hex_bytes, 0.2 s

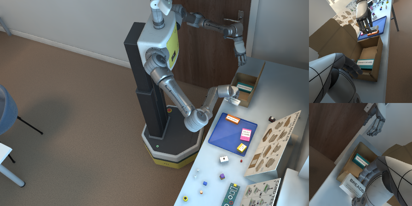R 266 1700 1259, 8 99 -6, 54 1 84, 34, tips 14 25 134, 24 76 135, 7 75 135, -11 73 132. L 360 1670 1586, 0 100 0, -22 0 98, 75, tips 11 -5 134, 25 -96 136, 7 -97 135, -11 -97 131. Base. Camera 2587, -12 79 60, 99 15 0

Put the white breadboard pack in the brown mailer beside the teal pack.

804A5B8157ED7F876CD118008008008008008008008008008008008007FD80380280080080045D800800800800800800800800800800800800800800800
